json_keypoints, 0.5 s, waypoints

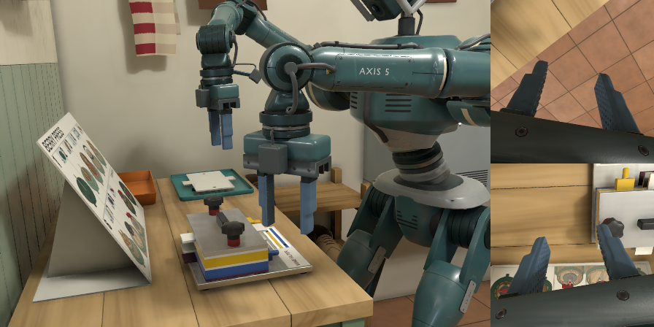R 483 -110 203, -1 1 -100, 14 99 1, 50. L 595 248 155, 0 -1 -100, -36 93 -1, 50. Base. Camera 977 726 381, -54 -81 -23, -83 56 -4
{"right": {"points": [484.2, -111.2, 323.1, 478.0, -144.1, 202.7, 487.9, -75.0, 203.6]}, "left": {"points": [594.7, 248.5, 274.6, 582.3, 280.3, 154.2, 607.7, 214.7, 154.9]}, "base": [0.0, 0.0, 0.000]}

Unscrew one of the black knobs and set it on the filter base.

{"right": {"points": [526.0, -75.0, 284.1, 492.1, -85.1, 164.3, 557.8, -61.7, 164.0]}, "left": {"points": [594.4, 248.6, 274.8, 582.0, 280.3, 154.4, 607.7, 214.8, 155.1]}}
